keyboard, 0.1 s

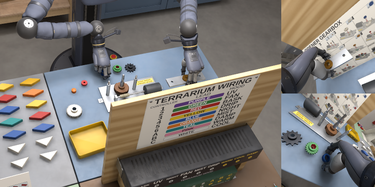R 24 1556 1362, 0 100 0, 36 0 -93, 44, tips 15 16 124, 24 75 125, 6 75 126, -10 41 61, -22 40 56. L 374 1349 1182, 1 100 -2, -37 2 93, 39, tips 15 -19 124, 24 -72 126, 7 -73 125, -10 -43 56, -22 -42 51. Camera 1571, 10 78 62, 99 -13 0

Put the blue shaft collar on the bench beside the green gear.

R> r10 x2 ring 0 0 1 L> x15
